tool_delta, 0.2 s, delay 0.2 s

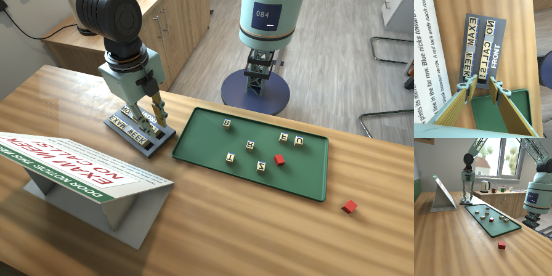R -191 527 410, 0 100 0, 62 1 79, 38. Camera 592, -4 83 56, 100 5 0

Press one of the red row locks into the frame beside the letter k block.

R419533482500500477506
